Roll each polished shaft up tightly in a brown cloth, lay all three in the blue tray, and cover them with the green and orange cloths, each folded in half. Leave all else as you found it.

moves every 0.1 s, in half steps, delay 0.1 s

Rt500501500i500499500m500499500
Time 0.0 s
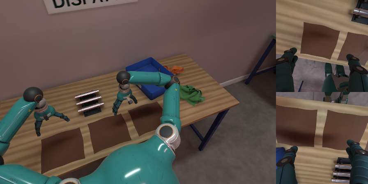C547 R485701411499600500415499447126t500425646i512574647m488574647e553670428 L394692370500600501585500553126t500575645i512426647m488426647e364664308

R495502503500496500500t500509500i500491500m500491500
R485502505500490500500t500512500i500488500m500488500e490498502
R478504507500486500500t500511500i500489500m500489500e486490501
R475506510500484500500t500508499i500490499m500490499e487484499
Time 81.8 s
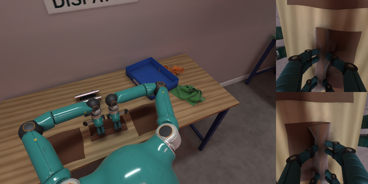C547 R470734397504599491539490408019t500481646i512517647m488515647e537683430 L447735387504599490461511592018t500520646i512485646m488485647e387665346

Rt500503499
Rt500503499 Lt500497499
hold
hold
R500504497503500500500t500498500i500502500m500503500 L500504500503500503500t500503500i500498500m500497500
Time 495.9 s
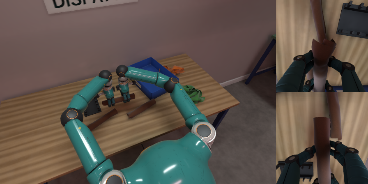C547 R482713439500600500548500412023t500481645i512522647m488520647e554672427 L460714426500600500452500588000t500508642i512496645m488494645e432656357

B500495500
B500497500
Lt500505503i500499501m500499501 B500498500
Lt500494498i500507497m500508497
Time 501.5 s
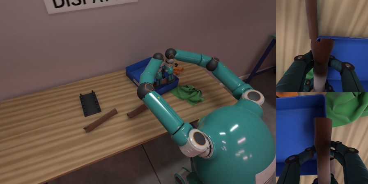C547 R557713484500600500555500417023t500481645i512522647m488520647e629672479 L536714470500600500445500583000t500508643i512497645m488495645e514656398

B500488501
B500492501
hold
hold
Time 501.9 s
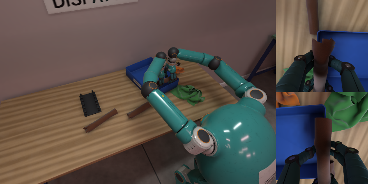C547 R561713487500600500556500417023t500481645i512522647m488520647e633672482 L541714472500600500445500583000t500508643i512497645m488495645e519656400

hold
hold
hold
R502496501
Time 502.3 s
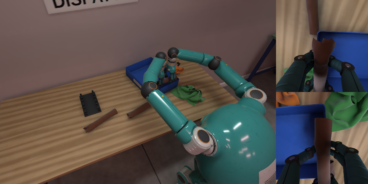C547 R561713486500600500556500417023t500481645i512522647m488520647e633672482 L540714472500600500445500583000t500508643i512497645m488495645e519656400

R496496505502500501500 L496498505
R494496510 L494498510503500500500
R491496513503500503500 L490498515504500501500
R490496518505500504500 L487498518505498504500
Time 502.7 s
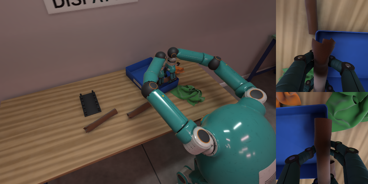C547 R560713488499600501556501417023t500481645i512522647m488520647e633672481 L539714474500600501445499583000t500508643i512497645m488495645e519657401

R486496522506500502500 L486498522506498505500
R484496524506500502500 L485498526507500504500
R483496525506500505500 L482498527507500504500
R482496529508500507500 L481500528507500504500
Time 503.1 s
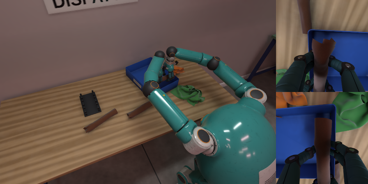C547 R557713493497600504556505417023t500481645i512522647m488520647e630672480 L536714479497600505445494583000t500508643i512497645m488495645e522658403

R481496531509500505500 L481500531507498504500
R481496531509500505500 L478500534509498505500
R479496532509500505500 L477500535508500507500
R478498537507500504500 L477502538506500505500
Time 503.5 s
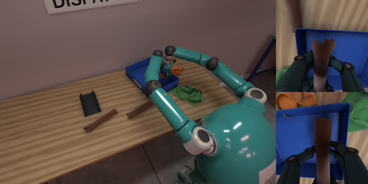C547 R552714500493599510555512418023t500481645i512522647m488520647e627672478 L531714486493599510445488582000t500508643i512497645m488495645e525659407

R477504538506500505500 L474508541507500504500
R476508540506500505500 L473512543507498504500
R476510540507500504500 L474514541507498504500
R475510537507500504500 L477516538509500505500
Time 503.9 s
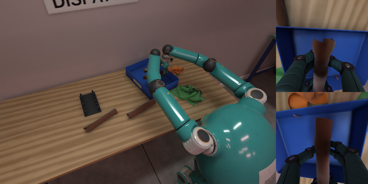C547 R547716509490599514554517418023t500481645i512522647m488520647e620672474 L526717496490598515445483582000t500508643i512497645m488495645e533664413

R479514532509498505500 L481520531509500505500
R482516527509498505500 L484520524506498505500
R488518519 L490522518505498504500
R494518513503500503500 L495526512503500503500
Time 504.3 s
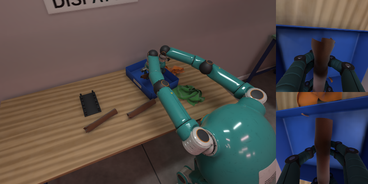C547 R543720516487597519555523419023t500481645i512522647m488520647e615674470 L522721502487597519446477581000t500508643i512497645m488495645e539669417

R495522509503500503500 L496530507
R495526506503500503500 L496532507504500501500
R496528505 L498532506
R499528502502502501500 L497532503
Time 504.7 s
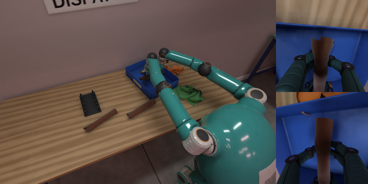C547 R541727518486597521554525420023t500481645i512522647m488520647e615678470 L521728504486597521446475580000t500508643i512497645m488495645e539673417

R499524502 L499530502502498501500
R500522500502500501500 L502528501
R498518499 L501524498
R500514500 L501518498
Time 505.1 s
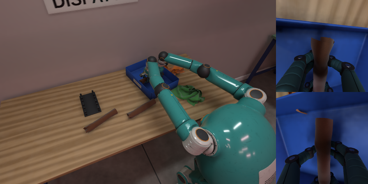C547 R541732519486597522554526420023t500481645i512522647m488520647e615681470 L520734505485597522446474580000t500508643i512497645m488495645e539676418

R500506497 L500508500
L501502498
R501494498
hold
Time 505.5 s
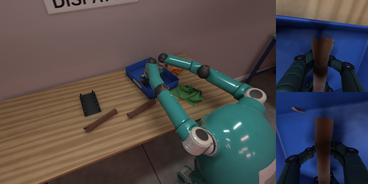C547 R541735519485596522554526420023t500481645i512522647m488520647e615682470 L520737505485597522446474580000t500508643i512497645m488495645e539677418

hold
hold
hold
hold
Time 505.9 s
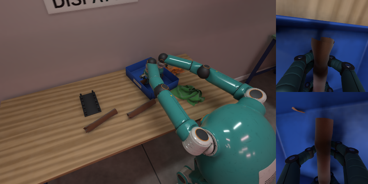C547 R541735519485596522554526420023t500481645i512522647m488521647e615682470 L520737505485597522446474580000t500508643i512497645m488495645e539677417

hold
hold
hold
hold
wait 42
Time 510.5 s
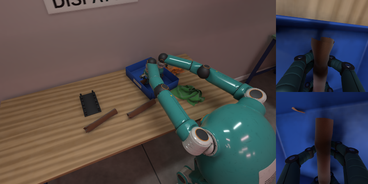C547 R541735519485596522554526420023t500482645i512522647m488520647e615682470 L520737505485596522446474580000t500508643i512497645m488495645e538677417

hold
R501496498 L500502500
R501500498 L500504500
R501502498 L501506498
R498500499 L501504498
hold
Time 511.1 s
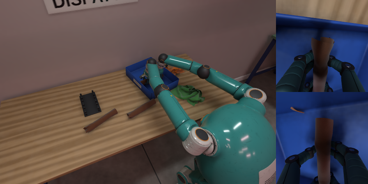C547 R541736519485596522554526420023t500482645i512522647m488521647e615683470 L520738505485597522446474580000t500508643i512497645m488495645e538678418

R501494498
R501494498
hold
L500498500
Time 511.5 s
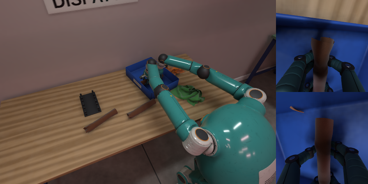C547 R541736519485596522554526420023t500482645i512522647m488521647e615683470 L520738505485597522446474580000t500508643i512497645m488495645e539678418

hold
hold
hold
L501500498t500479487i500518490m500518490
Lt500491495i500505496m500506496
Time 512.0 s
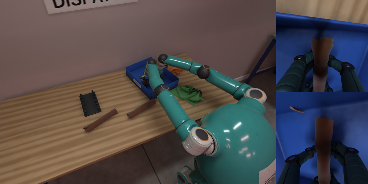C547 R541736519485596522554526420023t500482645i512522647m488520647e615683470 L520738505485597522446474580000t500508643i512497645m488495645e539678418

L500498500t500507501i500489500m500490500
Lt500514503i500482502m500483502
Lt500517503i500481502m500482502
Lt500511502i500488501m500486501
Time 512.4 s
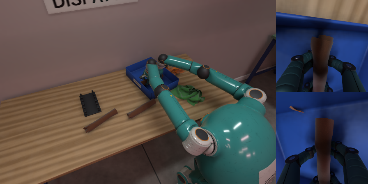C547 R541736519485596522554526420023t500482645i512522647m488521647e615683470 L520738505485597522446474580014t500516644i512486646m488484646e539678418

Lt500504500i500496500m500491500
Lm500497500
Lt500499500m500502500
Ri500475490 Lm500501500
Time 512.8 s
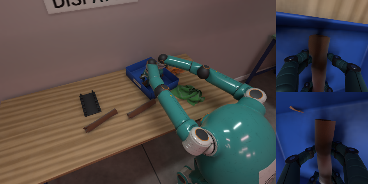C547 R541736519486596522554526420022t500482644i512521646m488522648e615683470 L520738505485596522446474580030t500523645i512478646m488474647e539678418

Rm500473488 L501498498t500493498i500505499m500506499
L501496498t500487496i500510497m500510497
Lt500487495i500511497m500511497
L500496500t500490497i500509498m500508498
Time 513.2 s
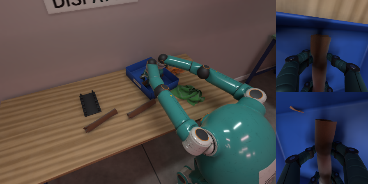C547 R541736519486596522554526420022t500482644i512521646m488522648e615683470 L520738505485596522446474580024t500520644i512480646m488477646e539678418

L500496500t500493498i500507498m500506498
L501496498t500495499i500505499m500504499
Lt500498500i500503500m500502500
Lt500499500i500502500
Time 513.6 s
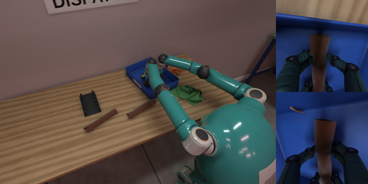C547 R541736519486596522554526420022t500482644i512521646m488522648e615683470 L520737505485596522446474580023t500519645i512480646m488477646e539678418

hold
hold
Lt500499500m500501500
hold
L501498498
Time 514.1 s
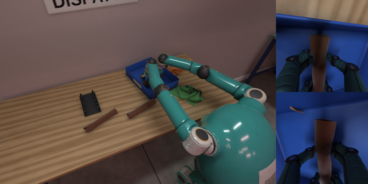C547 R541736519486596522554526420022t500482644i512521646m488522648e615683470 L520737505485596522446474580024t500520645i512480647m488477647e539678418

Lt500499500
hold
hold
Lt500499500
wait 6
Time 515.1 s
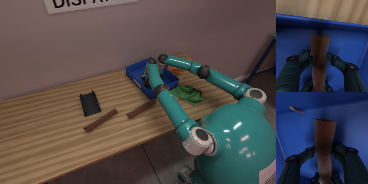C547 R541736519486596522554526420022t500482644i512521646m488522648e615683470 L520737505485596522446474580024t500520646i512480647m488477647e539678417

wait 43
R501496498t500528485
Rt500520490i500483493m500481492 Lt500503500i500498500m500498500
Rt500500498i500499498m500498497 Lt500510500i500491500m500493500
Rt500484501i500512500m500511499 L501496498t500515500i500486500m500489500
Rt500481501i500514500m500513499 Li500487500m500490500
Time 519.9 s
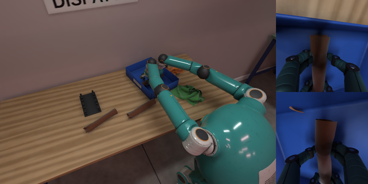C547 R541737519485596522554526420023t500482644i512522646m488523647e616683470 L520737505485596522446474580029t500523646i512478647m488475647e539678417

Rt500482501i500513500m500513500 L500500500
Rt500492501i500507500m500507500
R500504500500500500500t500498500i500502500m500502500
Rt500502500 L500498500
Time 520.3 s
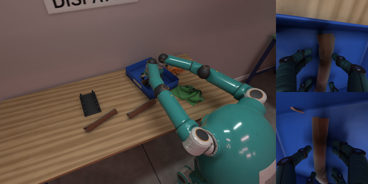C547 R541736518485596522554526420057t500462646i512536646m488536647e616683471 L521737505485597522446474580052t500535646i512466647m488466647e539678418

R500498500i500499500m500499500
Rt500501500 L500496500
R500498500
R500498500
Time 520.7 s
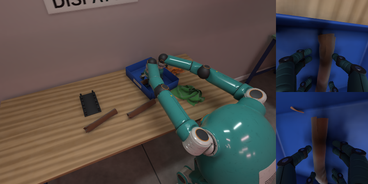C547 R541736518485596522554527420055t500464645i512535646m488535647e616683471 L520737505485596522446474580053t500536646i512465647m488466647e539677418

L500498500
R500496500
L500496500
hold
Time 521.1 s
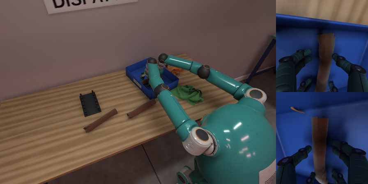C547 R541735518485596522554527420055t500464645i512535646m488535647e616682471 L521737505485596522446474580053t500536646i512465647m488466647e539677418

R500498500
hold
hold
hold
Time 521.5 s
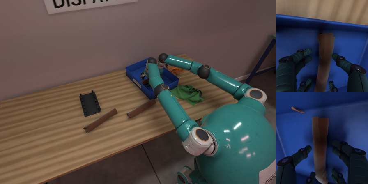C547 R541735518485596522554527420055t500464645i512535646m488535647e616682471 L521736505485596522446474580053t500536646i512465647m488466647e539677418

hold
hold
hold
L499500502
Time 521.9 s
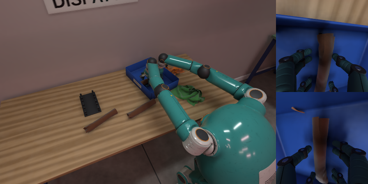C547 R541735518485596522554527420055t500464645i512535646m488535647e616682471 L521736505485596522446474580053t500536646i512465647m488466647e539677418

hold
L500502500
hold
hold
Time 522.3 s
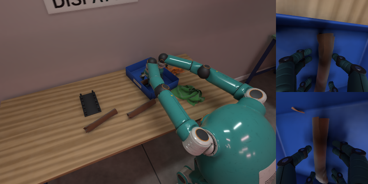C547 R541735518485596522554527420055t500464645i512535646m488535647e616682471 L520737505485596522446474580053t500536646i512465647m488466647e539677418

hold
R500488500 L499488502
R500478500 L497476503
R501470498 L499468504
R503470500 L500468503
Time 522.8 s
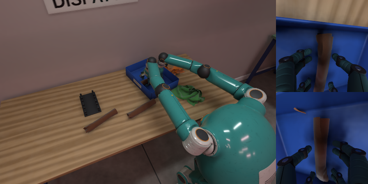C547 R541732518485596522554527420055t500464645i512535646m488535647e616680471 L520733505485596522446474580053t500536646i512465647m488466647e542676419

R503464497 L501464498
R502458494e510472504 L502460494
R504454490 L504454490
R506452487 L505452486
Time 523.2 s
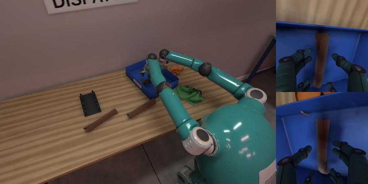C547 R542724517485596522554527420055t500464645i512535646m488535647e617675472 L520725505485596522446474580053t500536646i512465647m488466647e539671417

R509454484 L507452483500502500500
R507456480 L510454480
R509462478 L510462477500500500500
R509472478 L509470478
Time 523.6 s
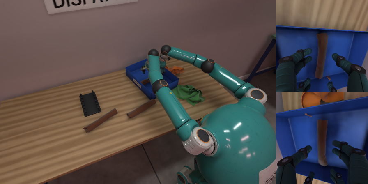C547 R543714513485596522554527420055t500464645i512535646m488535647e621671474 L522715501485596522446473580053t500536646i512465647m488466647e532663412

R506484487 L505484486
hold
hold
hold
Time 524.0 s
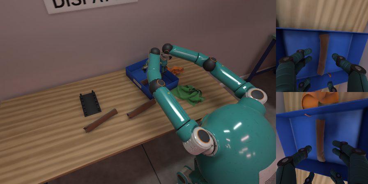C547 R544711511485596522554527420055t500464645i512535646m488535647e622670475 L523712498485596522446473580053t500536646i512465647m488466647e530661410

R501498487t500496500i500504500m500504500 L501498487t500504500i500496500m500496500
R500496473498500499500t500492500i500508500m500508500 L500496473498500499500t500509500i500492500m500491500
R496496465497500497500 L495494461t500508500m500492500
R490496457 L490494457497498497500
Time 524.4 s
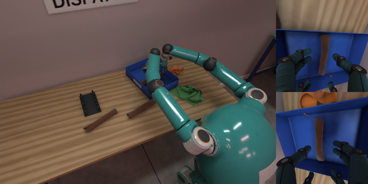C547 R544710508485597522554526420064t500459645i512540647m488540647e623670475 L523712494485597522446474580063t500541646i512461647m488461647e524659406

R483496450498498499500i500502500m500502500 L483496450
R478496446497498497500 L480496445496500499500
R474498442 L476498439496500499500
R471498440496500499500 L475498438497500497500
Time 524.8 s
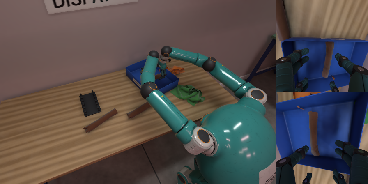C547 R540709497487597520555524420070t500456645i512543646m488543647e619669472 L519711483486597520445476580069t500544646i512458647m488457647e515656396

R471498440e474490478 L472498438497500497500e461486444
R471498440497500497500 L472498438497498497500e464488444
R473500439 L473498439497498497500e468490448
R475502441497498497500 L475500441495500496500
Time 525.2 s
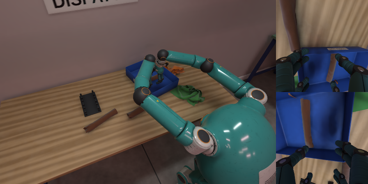C547 R534709483488598518556521420070t500456645i512543646m488543647e613668467 L513710469487598518444478580069t500544646i512458647m488457647e506653383

R476502442 L476502439
R475500441497500500500 L478502438497500497500
R472500435497500500500 L476500433497498497500
R473500434497500497500 L474500432
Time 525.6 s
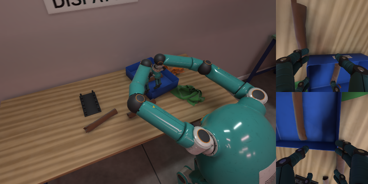C547 R529709472489598516556520420070t500456645i512543646m488543647e609668462 L509711458489598516444480580069t500544646i512458647m488457647e502653374

R473502434 L473502434496500499500
R475504438498498499500 L476504436496500499500
R477504445497498497500 L481504443
R480504450 L481504449497498497500
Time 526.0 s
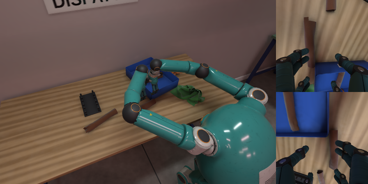C547 R523710456490599514557517420070t500456645i512543646m488543647e601667451 L503711442490598514443483580069t500544646i512458647m488457647e496653358

R485506457497500500500 L485504457
R488506465497500500500 L489504464497500497500
R493506478 L494504476497500497500
R496506483497498497500 L498506485
